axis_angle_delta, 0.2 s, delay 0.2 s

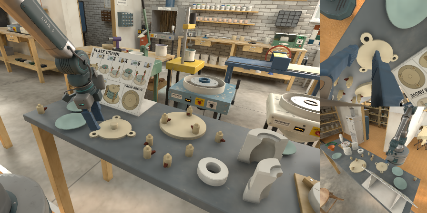R 446 -12 929, 26 -6 -96, 90 39 21, 40. Base. Camera -14 -467 1316, 82 34 -46, 41 -91 6

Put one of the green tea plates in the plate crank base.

position: -2.0 10.0 -1.4; rotation: 0.53 0.11 -0.84 11.6
